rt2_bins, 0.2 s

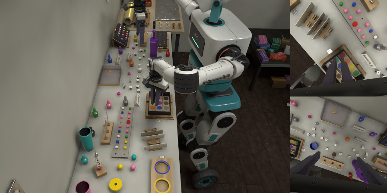R 379 -340 262, 0 0 -100, 0 -100 0, 128. L 368 105 104, 1 0 -100, 76 -65 0, 14. Base. Camera 578 1018 1029, -12 -72 -69, -99 17 0

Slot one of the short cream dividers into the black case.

0 128 128 128 128 128 128 0 139 161 128 127 128 82 227 128 128 128
